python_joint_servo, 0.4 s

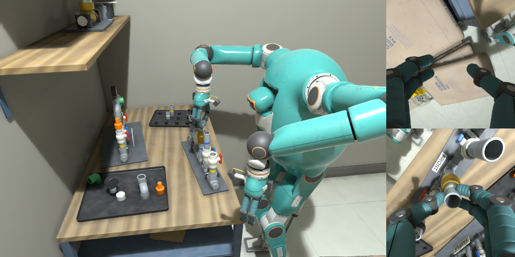R joints 95 36 -69 104 91 -91 40, 396 4 209, 4 3 -100, 67 74 5, 13, tips 0 -15 144, 12 15 145, -12 15 146. L joints 23 111 -33 122 -80 63 -99, 303 444 143, 0 -1 -100, -59 -81 1, 48, tips 0 33 145, 12 -32 146, -12 -32 147. Torso joints 481. Base. Camera 522 987 745, -8 -87 -49, -99 10 -3
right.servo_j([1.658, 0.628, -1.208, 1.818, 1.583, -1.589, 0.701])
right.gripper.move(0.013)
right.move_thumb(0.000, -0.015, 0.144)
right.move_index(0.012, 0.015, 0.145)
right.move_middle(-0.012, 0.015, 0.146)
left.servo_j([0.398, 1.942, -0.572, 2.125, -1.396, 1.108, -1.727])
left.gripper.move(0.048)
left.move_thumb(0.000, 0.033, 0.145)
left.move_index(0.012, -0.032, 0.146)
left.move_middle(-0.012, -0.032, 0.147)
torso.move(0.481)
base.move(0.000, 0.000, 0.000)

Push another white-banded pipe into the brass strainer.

right.servo_j([1.645, 0.624, -1.220, 1.819, 1.568, -1.581, 0.700])
right.gripper.move(0.000)
right.move_thumb(0.000, 0.000, 0.138)
right.move_index(0.012, 0.003, 0.141)
right.move_middle(-0.012, 0.004, 0.142)
left.servo_j([0.400, 1.948, -0.570, 2.126, -1.392, 1.105, -1.729])
torso.move(0.480)
